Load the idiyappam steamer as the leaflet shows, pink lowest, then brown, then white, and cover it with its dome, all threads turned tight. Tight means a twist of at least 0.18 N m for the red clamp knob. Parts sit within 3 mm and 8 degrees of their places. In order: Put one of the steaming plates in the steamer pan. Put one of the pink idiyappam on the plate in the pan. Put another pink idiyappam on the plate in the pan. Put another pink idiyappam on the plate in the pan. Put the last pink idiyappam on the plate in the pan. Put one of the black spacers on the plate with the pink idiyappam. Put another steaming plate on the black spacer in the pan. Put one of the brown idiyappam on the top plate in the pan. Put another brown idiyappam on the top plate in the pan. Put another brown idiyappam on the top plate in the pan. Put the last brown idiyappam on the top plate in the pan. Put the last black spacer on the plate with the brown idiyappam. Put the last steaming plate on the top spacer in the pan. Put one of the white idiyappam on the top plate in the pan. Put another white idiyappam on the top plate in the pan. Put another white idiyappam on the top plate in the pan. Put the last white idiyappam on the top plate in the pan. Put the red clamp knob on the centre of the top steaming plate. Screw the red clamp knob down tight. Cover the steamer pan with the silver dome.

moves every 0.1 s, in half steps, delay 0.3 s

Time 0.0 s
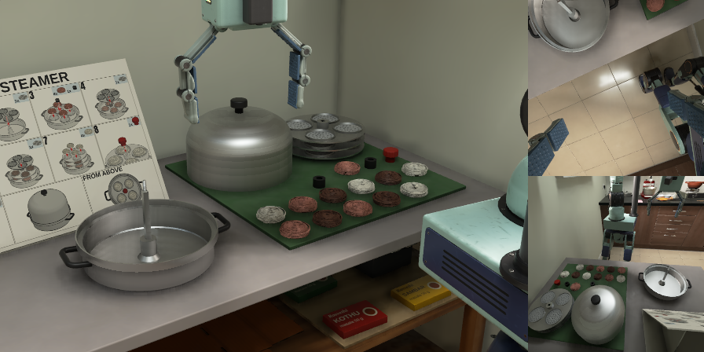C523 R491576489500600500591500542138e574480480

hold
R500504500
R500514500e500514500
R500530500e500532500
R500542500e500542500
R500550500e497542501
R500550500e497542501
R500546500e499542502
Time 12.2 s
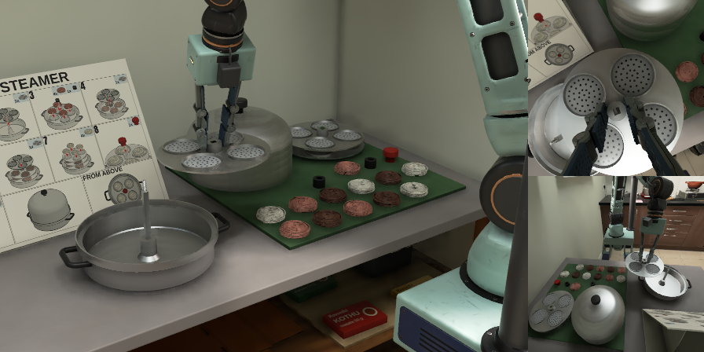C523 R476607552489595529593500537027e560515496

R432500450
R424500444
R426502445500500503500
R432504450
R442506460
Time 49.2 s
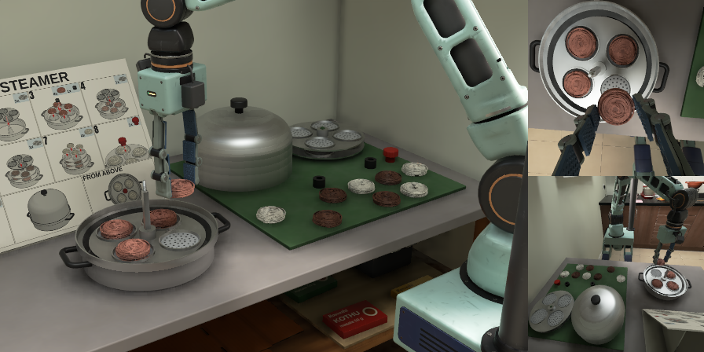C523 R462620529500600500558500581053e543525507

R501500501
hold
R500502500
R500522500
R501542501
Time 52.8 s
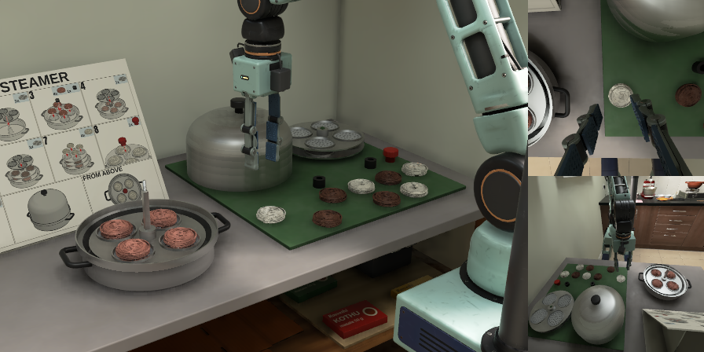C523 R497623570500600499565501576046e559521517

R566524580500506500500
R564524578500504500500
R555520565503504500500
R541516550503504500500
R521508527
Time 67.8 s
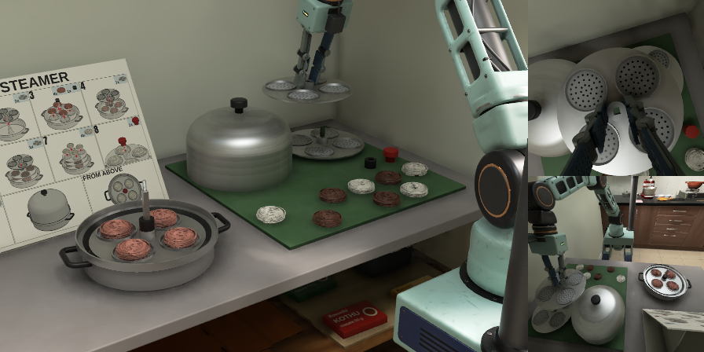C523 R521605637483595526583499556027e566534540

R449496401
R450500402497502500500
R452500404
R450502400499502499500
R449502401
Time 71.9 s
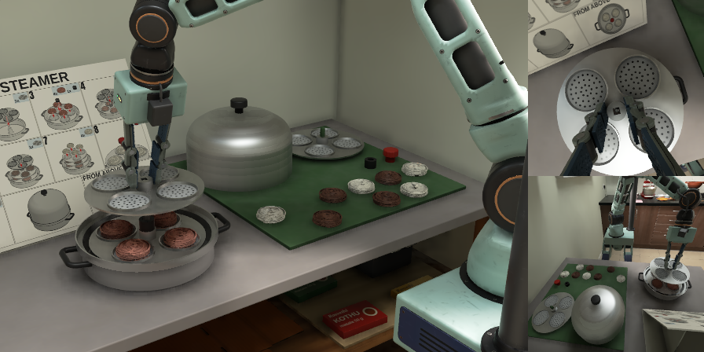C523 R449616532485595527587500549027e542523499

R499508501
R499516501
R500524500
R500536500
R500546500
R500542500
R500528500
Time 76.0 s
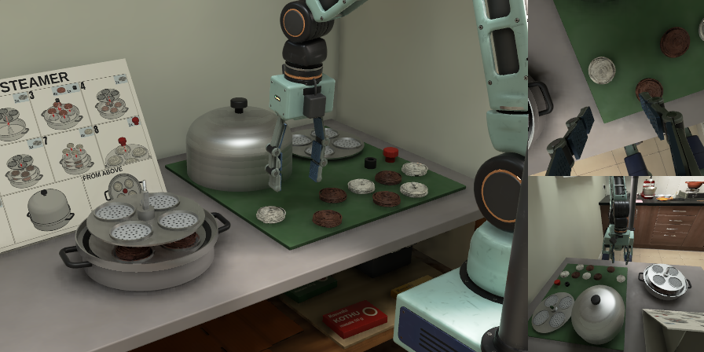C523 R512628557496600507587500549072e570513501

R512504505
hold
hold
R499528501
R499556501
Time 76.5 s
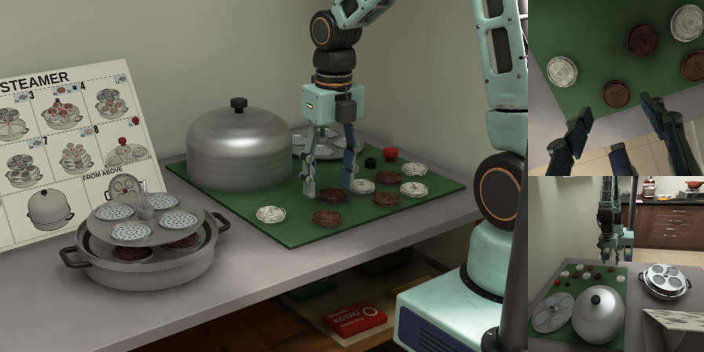C523 R527634563500600500587500550072e571514505

R500562500
R500546500
R500532500
R500520500
R500510500
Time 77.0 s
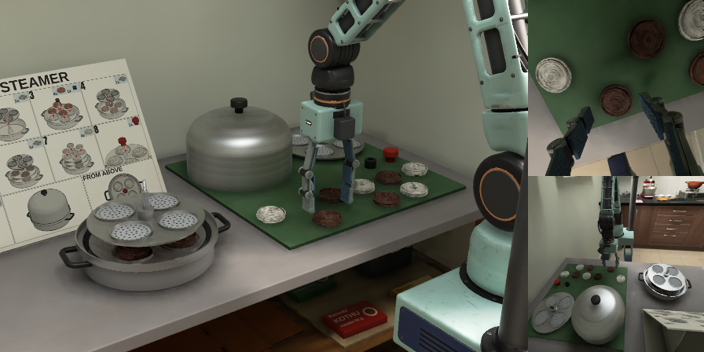C523 R527643563500600500587500550072e567516510

hold
hold
R499500499500500500479
hold
R500500500
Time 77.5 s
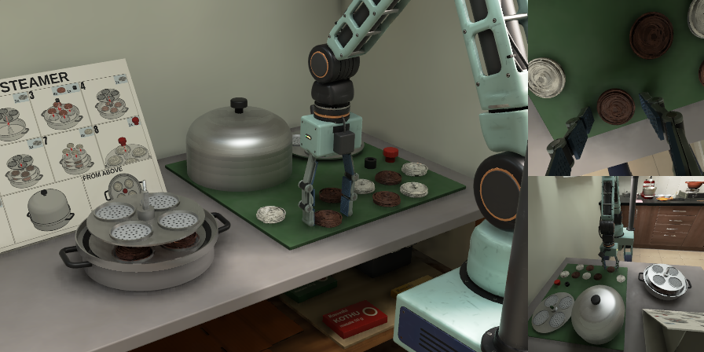C523 R527648563500600500587500550072e566518513

hold
hold
hold
hold
hold
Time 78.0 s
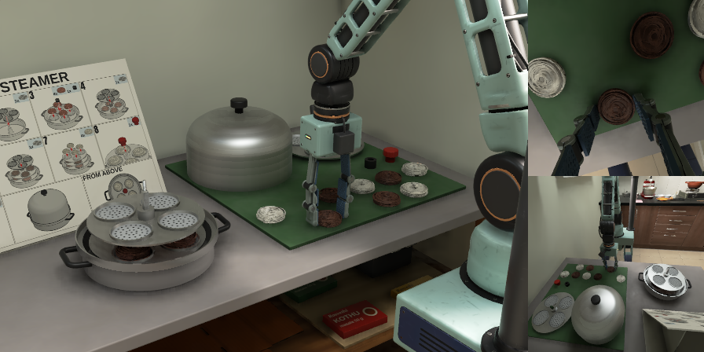C523 R527648563500600500587500550054e566518513

R499474499
R494448498
R468432491500496500500
R442434484500492500500
R419444476500490500500
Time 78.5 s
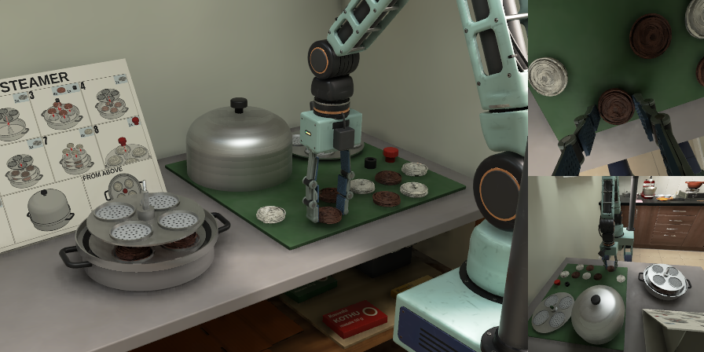C523 R527645563500600500587500550053e566517512

R409456473500488500500
R405462472500486500500
R405462472499486501500
R405462472499488501500e470514516
R405464472500488500500
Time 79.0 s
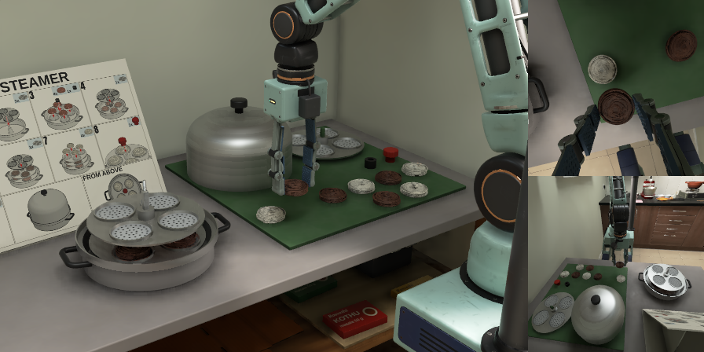C523 R508629558500600501582499557053e565516506

R406462473500486500500
R405462472499486501500
R406464473499488501500
R405466472499488501500
R403472470501486501500
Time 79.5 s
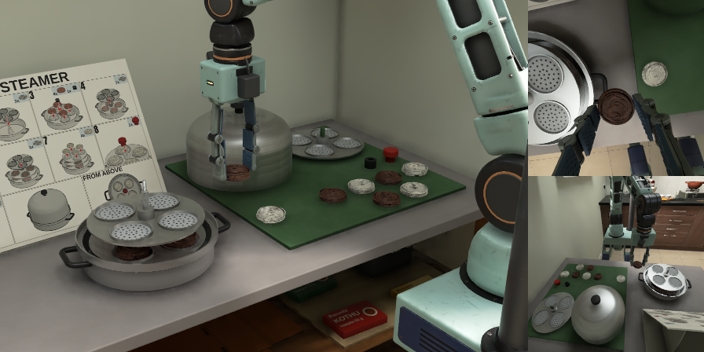C523 R483619550501600500574499567053e556520509

R402480472501486501500
R398488471499486501500
R398496471499488501500
R405510472501488501500
R412526473501488501500
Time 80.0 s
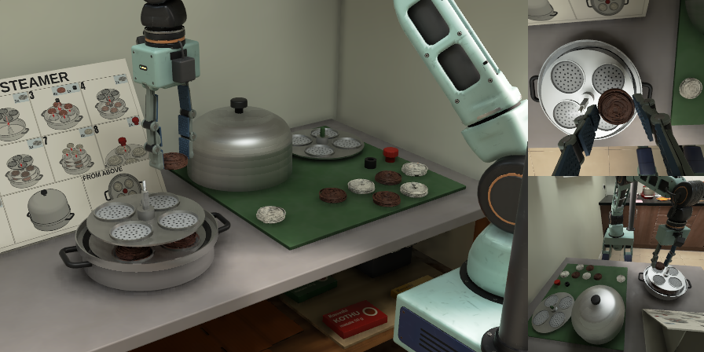C523 R456611543501600500566499575053e539529512

R440546484
R473556495
R493534502
R497510500
R500500500
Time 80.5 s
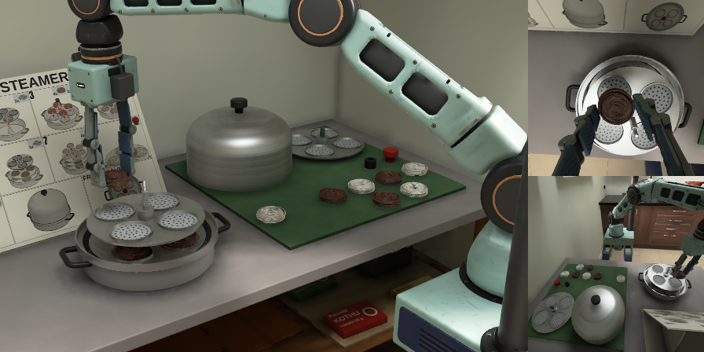C523 R435616537502600500559499581053e519548512

hold
R500502500
R500522500
R501540499
R503542500
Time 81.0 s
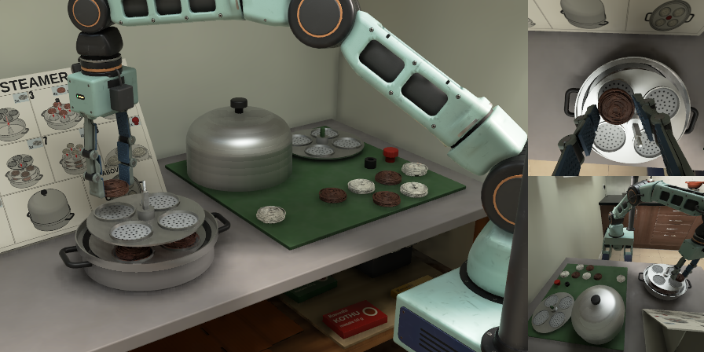C523 R434621537501600500559499581053e518549512

R500528500
R500518500
R500512500
hold
R500502500500500500515
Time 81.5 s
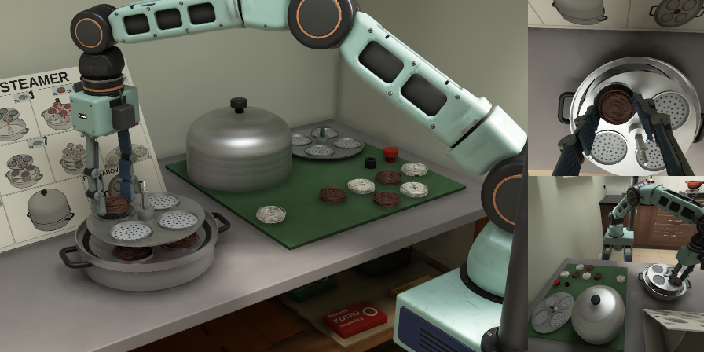C523 R434629536500600500559499581053e518549513

hold
R500500500
hold
hold
hold
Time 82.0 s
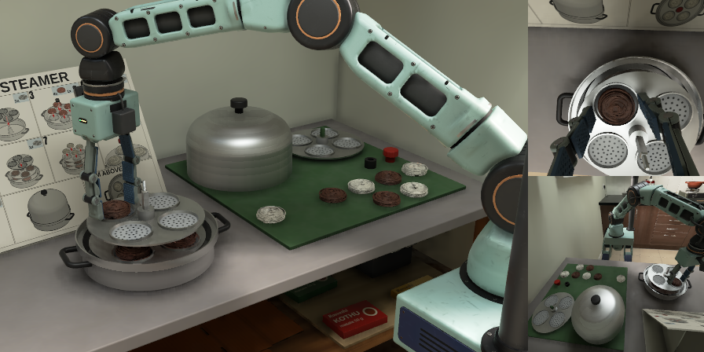C523 R434630536501600500559499581068e518550513

R500474500
R501446501500500500504
R515424508
R531418517500498500500
R557438532500494500500
R579466543500490500500
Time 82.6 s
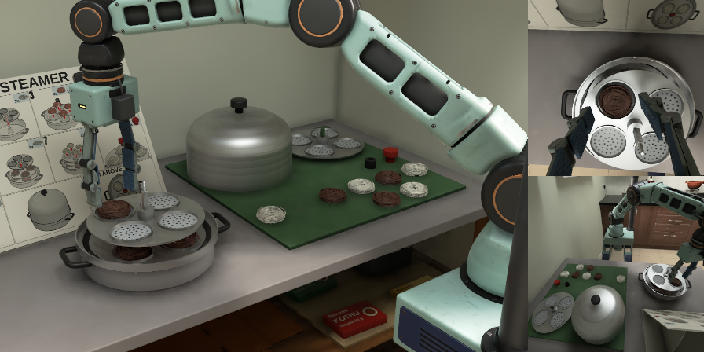C523 R435622537500600500559499581072e518549513

R589490550500488500500
R591502548499488499500
R592512550499488499500
R591516551500488500500
R591522551501488499500
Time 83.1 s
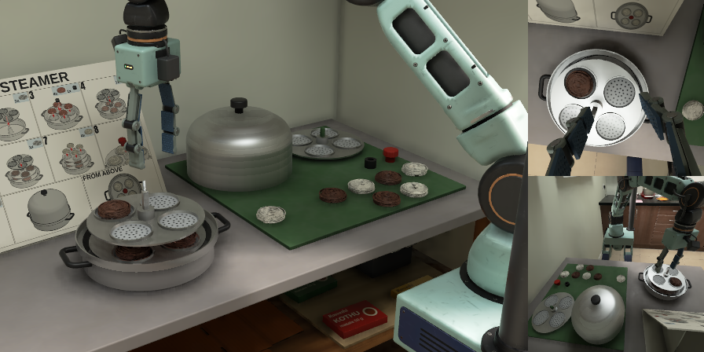C523 R453611547499600501552500585072e533535515

R588524549501488499500
R588528549499488499500
R591528548499488499500
R589528550501488499500
R589526550501488499500
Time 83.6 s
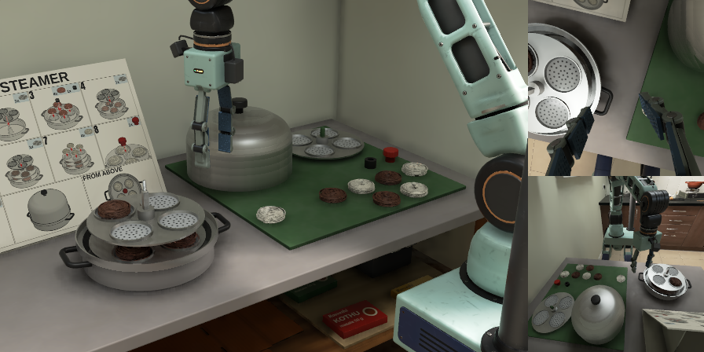C523 R478617560499600500542500591072e550525516

R588526549500490500500
R589528550500490500500
R588528549501488499500
R589528550501488499500
R588528549501488499500e535502521
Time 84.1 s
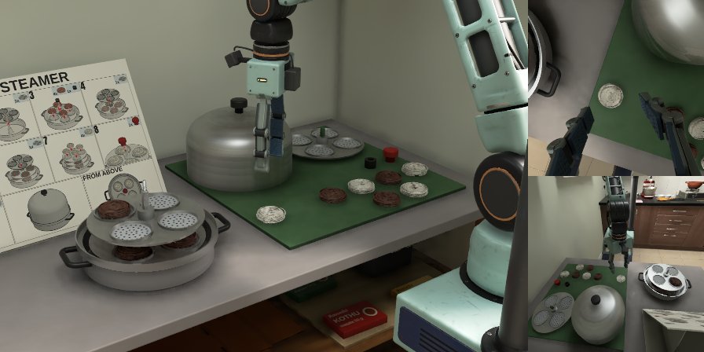C523 R503625573499600500532501595072e562521518

R586526547501488499500e534504522
R576524541500488500500e527504518
R557518532500490500500
R531510517501494499500
hold
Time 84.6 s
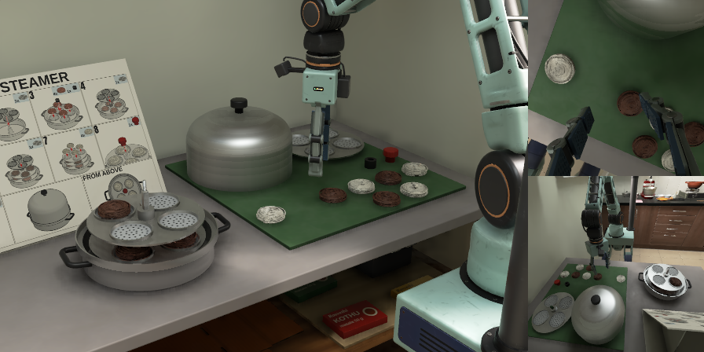C523 R527632586500600500521500598072e571521522

hold
hold
R500530500
R500558500
R500560500
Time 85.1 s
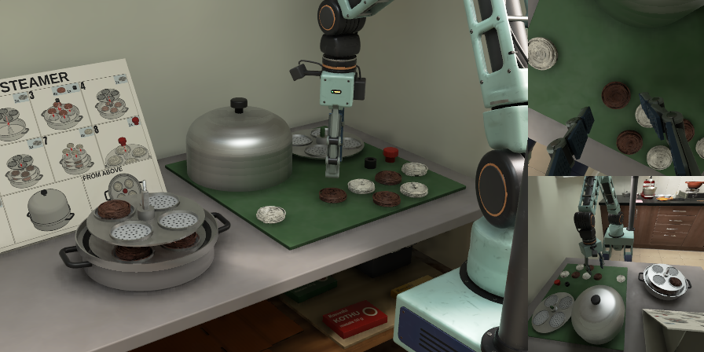C523 R532634589500600500517500599072e573521524

R500546500
R500532500500500500500
R500522500
hold
R500502500
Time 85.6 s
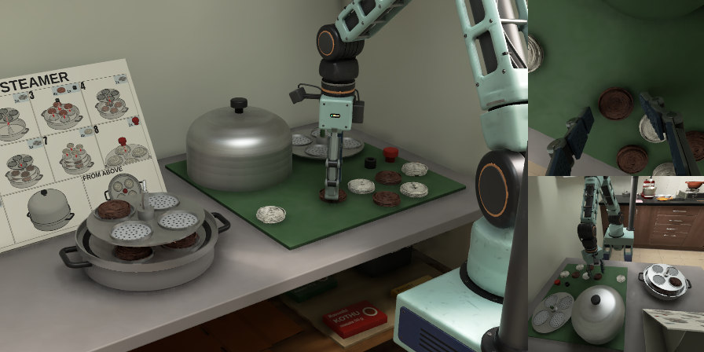C523 R532646589500600500517500599072e571525529

hold
R500500500500500500479
hold
hold
hold
hold
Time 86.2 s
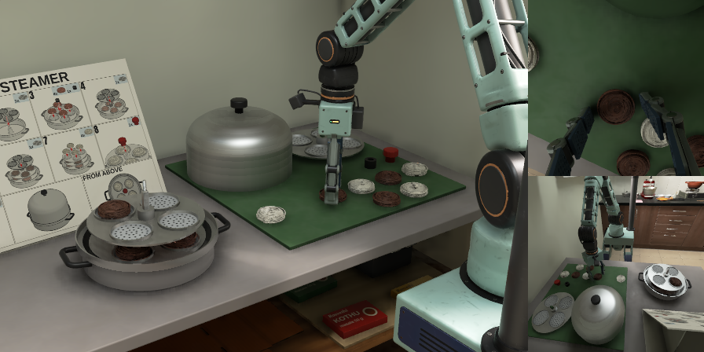C523 R532648589500600500517500599070e571526531

hold
hold
hold
R500476500
R496450496
R476434479
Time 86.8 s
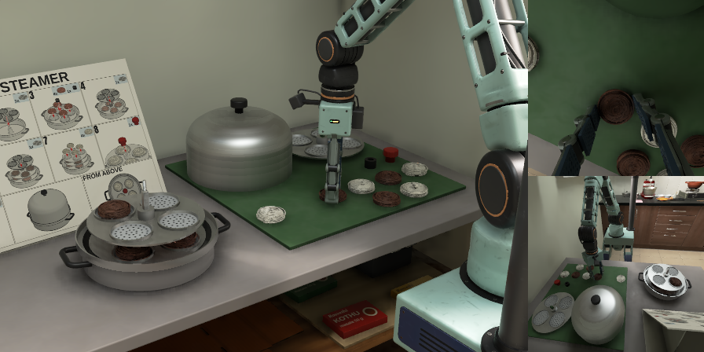C523 R532648589500600500517500599053e571526531

R455438460
R439450446
R430464438
R424470435
R425470434
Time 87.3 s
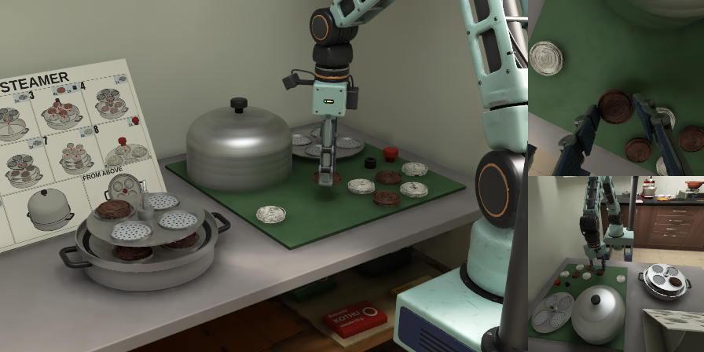C523 R529638586500600500517500599053e571521523

R425468434499502501500
R427470435
R425470436
R424470435
R425470434
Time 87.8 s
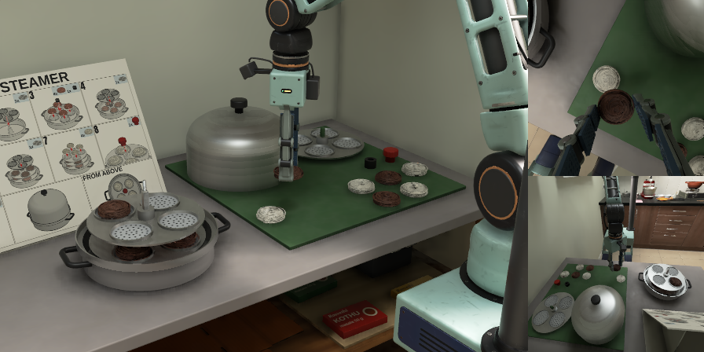C523 R507627567500600501517499598053e566518515

R425470434
R425470434
R427470435499502499500
R427470435
R425474436
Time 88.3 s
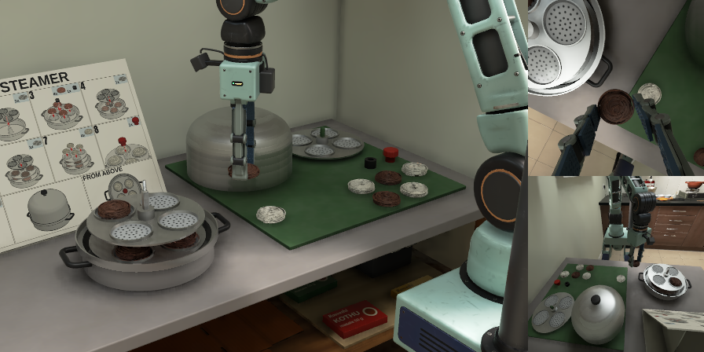C523 R487618550500600501518499598053e559519510

R430492438
R440516447
R466538469
R488550492
R501536501
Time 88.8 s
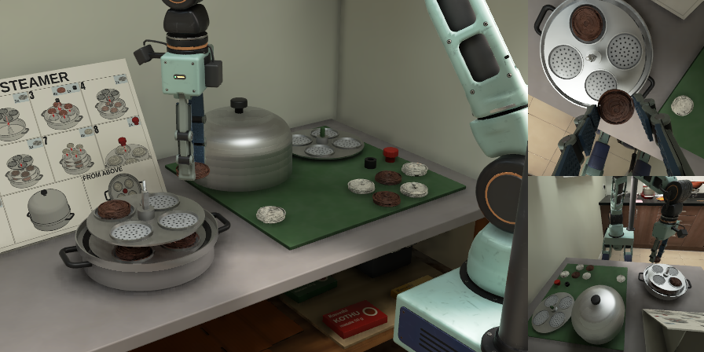C523 R467612533501600500519500598053e548523509

hold
hold
hold
R500522500
R500544500
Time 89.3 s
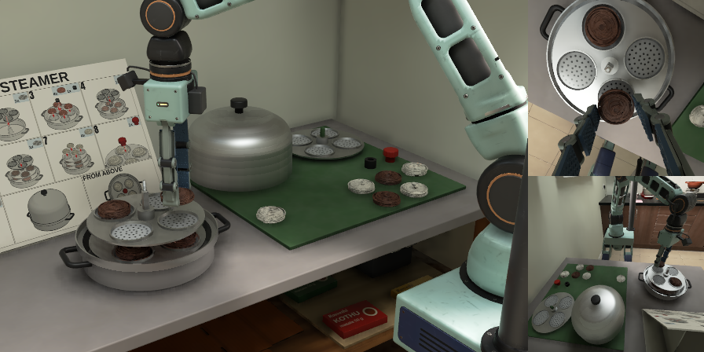C523 R462620529501600500519500598053e544525510

R500544500
R500528500
R500516500
R500512500
hold
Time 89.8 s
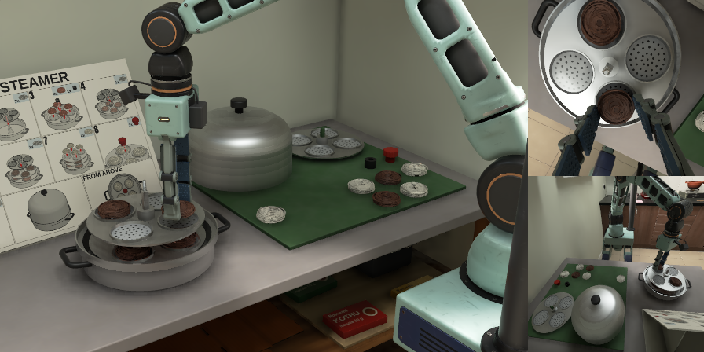C523 R462627529501600500519500598053e542527511

R500502500500500500515
hold
hold
hold
hold
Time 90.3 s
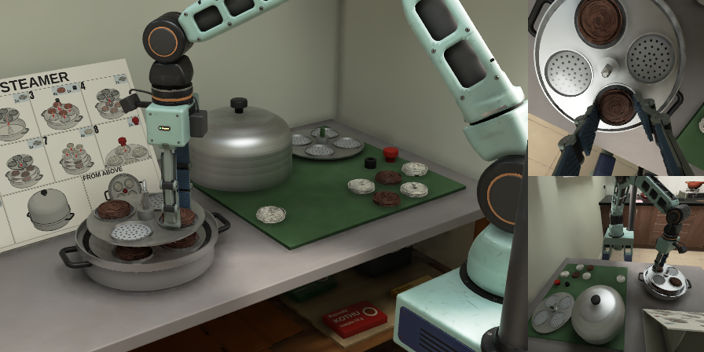C523 R462630529500600500519500598054e541527511

hold
R500474500
R501444501500500500504
R504416501
R512410508
R541442526
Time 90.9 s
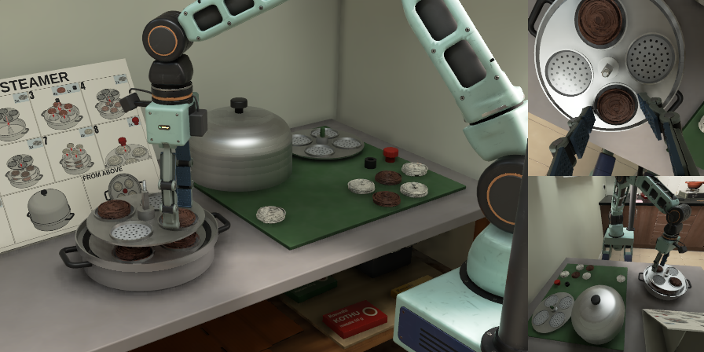C523 R462628529501600500519500598068e542527511

R573486544500500500500
R591512554
R593520555
R588522554
R590524556
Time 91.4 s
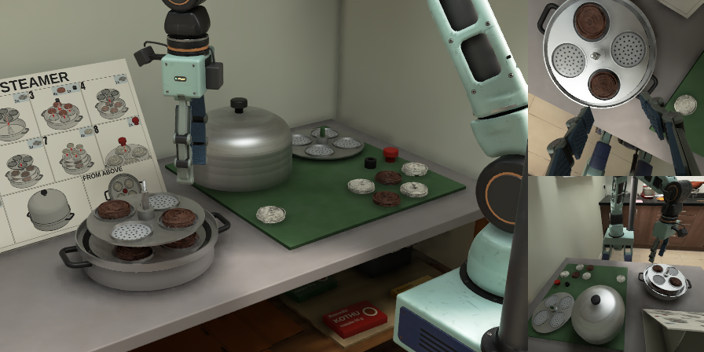C523 R471612534500600500519500598072e552520508

R591522554
R590522553
R590522553
R590524556
R588524554
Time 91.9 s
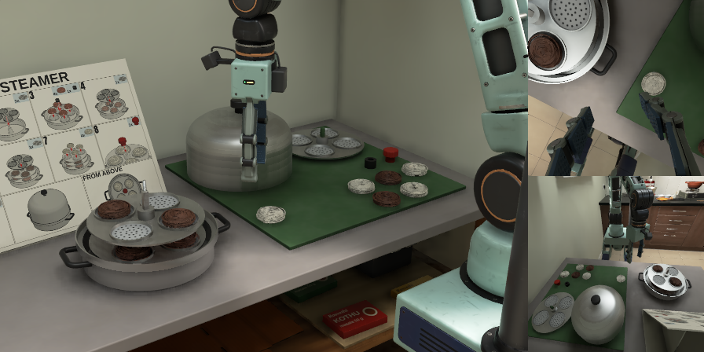C523 R496618549499600500519500598072e565515505

R590522553
R591522554
R590522553
R591524554
R591522554
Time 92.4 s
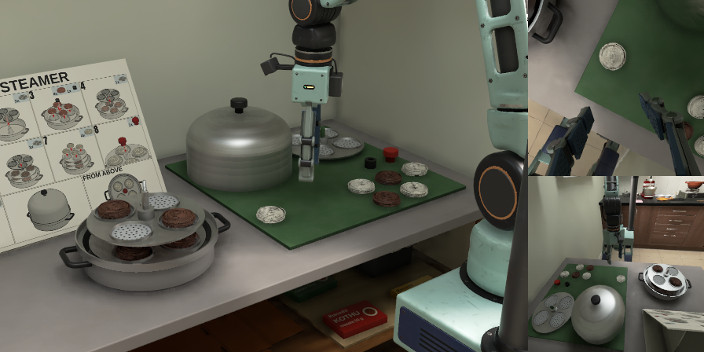C523 R521624563500600500519501598072e573514505

R590524556
R587522553
R575520545e521508527
R559514536
R534508519
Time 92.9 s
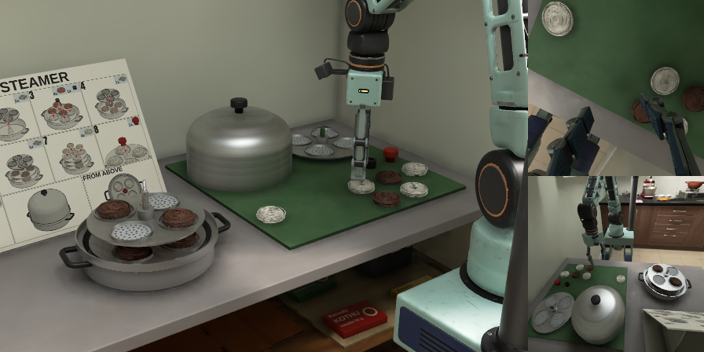C523 R545630577499600499519501598072e577515510

hold
hold
R500500500
R500504500
R500530500
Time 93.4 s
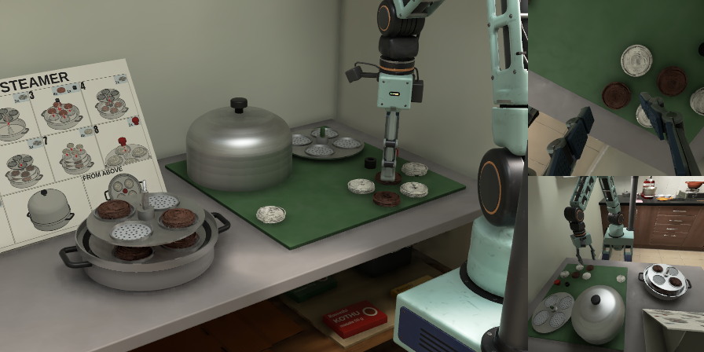C523 R558634585500600499519501598072e581516515

R501556499
R503558500
R501546501
R500532500
R500522500
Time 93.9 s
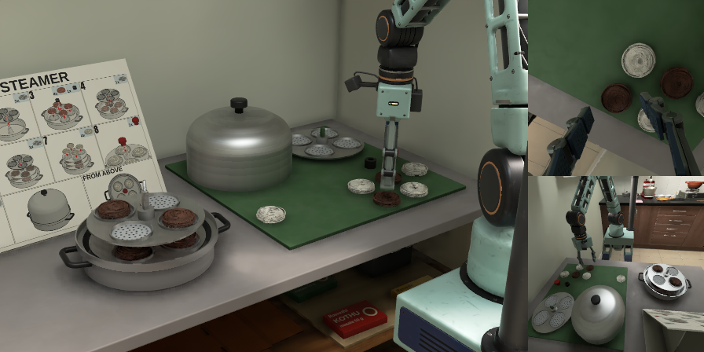C523 R558640585500600499519501598072e580518518

hold
hold
R499500499
R499500499500500500479
hold
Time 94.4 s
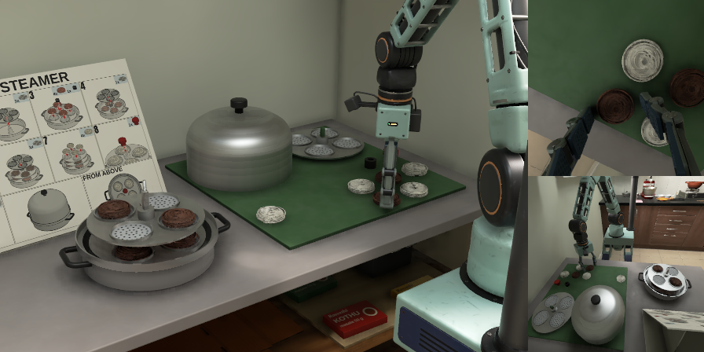C523 R559648585500600500519500598072e580520523

hold
hold
hold
hold
hold
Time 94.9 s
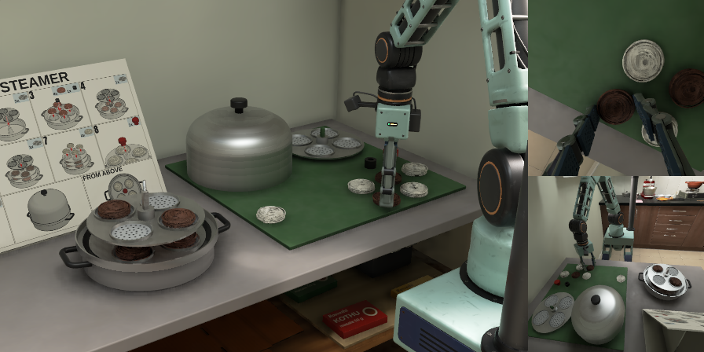C523 R558648585500600500519500598055e580520523

hold
R500474500
R498448493500502500500
R488436465501510501500
R478440435500518500500
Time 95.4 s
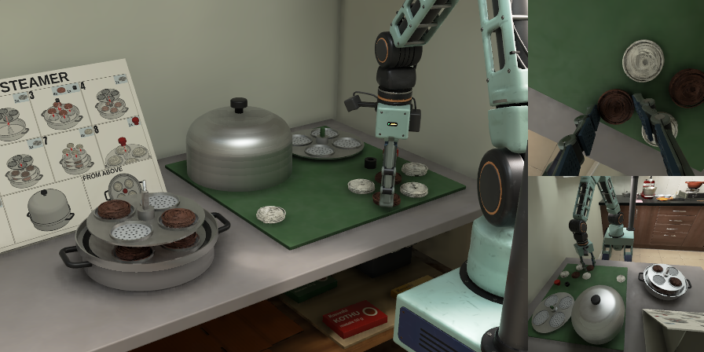C523 R558648585500600500519500598053e580520523

R468454413500524500500
R459468408499528499500
R444474413499530499500
R430474425497530500500
R416476438497530500500
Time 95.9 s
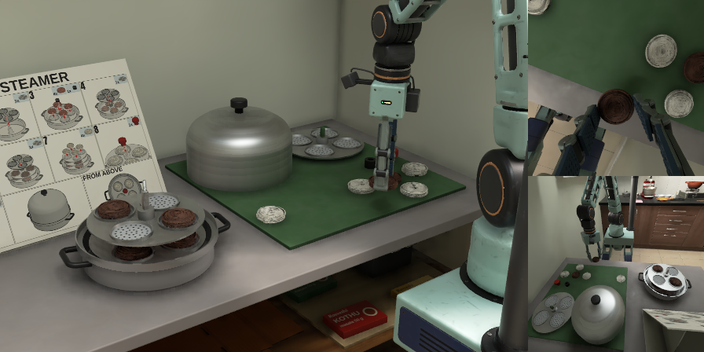C523 R553633570500600501533499594053e580513505

R405476450497530500500
R400476459499530501500
R401476461499528501500
R401476461499528501500
R400476459499530501500
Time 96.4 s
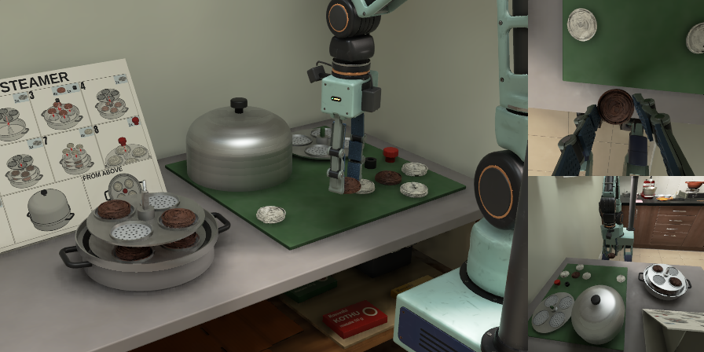C523 R531626552501600501558499581053e579511494

R401476461499530501500
R400476459499530501500
R403478462499528501500
R403476462499530501500
R401476461499530501500
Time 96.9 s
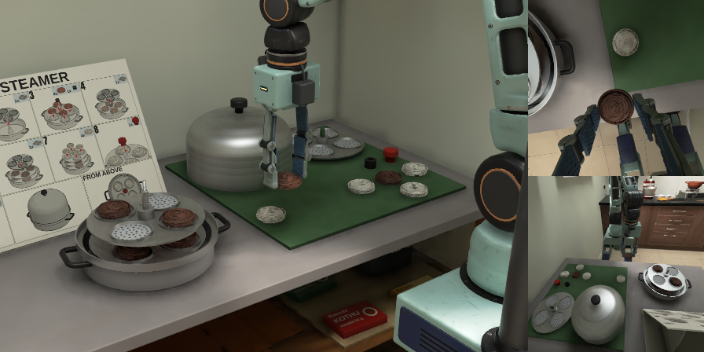C523 R504619542501600500578499562053e572512498

R401478461500528503500
R401478461500530503500
R400480459499530501500
R398486461500530500500
R400494462500528500500
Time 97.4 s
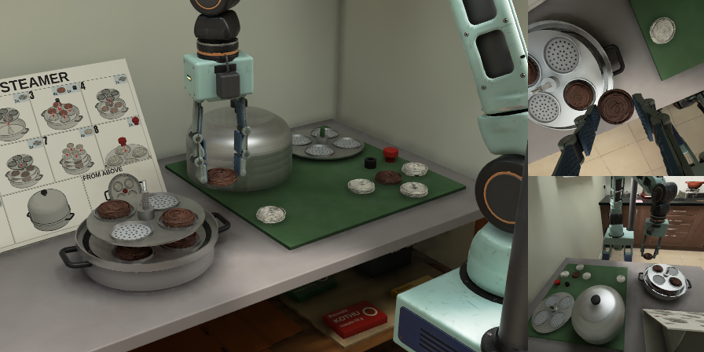C523 R477613531500600500592499538053e558517504

R404508463500528503500
R411526464500526503500e429550504
R442544478500514503500
R471554490
R493536496500500503500
